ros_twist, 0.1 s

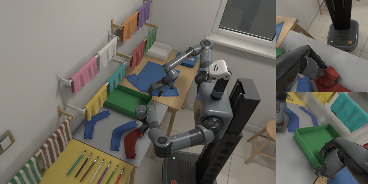R 401 -241 132, 0 0 -100, 100 5 0, 40, tips 17 19 123, 26 75 124, 6 75 124, -15 75 121. L 461 34 20, 26 27 -93, 66 65 37, 0, tips 15 -38 124, 24 -51 125, 6 -52 126, -13 -47 121. Base. Camera 465 1039 1346, 4 -73 -68, -99 -12 7

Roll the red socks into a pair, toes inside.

right_twist: {linear: {x: 0.000, y: 0.000, z: 0.000}, angular: {x: 0.00, y: 0.00, z: 0.00}}
right_gripper: {position: 0.040}
right_thumb: {thumb_x: 0.000, thumb_y: 0.000, thumb_z: 0.000}
right_index: {index_x: 0.000, index_y: 0.000, index_z: 0.000}
right_middle: {middle_x: 0.000, middle_y: 0.000, middle_z: 0.000}
right_ring: {ring_x: 0.000, ring_y: 0.000, ring_z: 0.000}
left_twist: {linear: {x: 0.009, y: 0.004, z: 0.024}, angular: {x: -0.20, y: 0.22, z: -0.01}}
left_gripper: {position: 0.000}
left_thumb: {thumb_x: 0.000, thumb_y: 0.000, thumb_z: 0.000}
left_index: {index_x: 0.000, index_y: 0.000, index_z: 0.000}
left_middle: {middle_x: 0.000, middle_y: 0.000, middle_z: 0.000}
left_ring: {ring_x: 0.000, ring_y: 0.000, ring_z: 0.000}
cmd_vel: {linear: {x: 0.000, y: 0.000}, angular: {z: 0.00}}
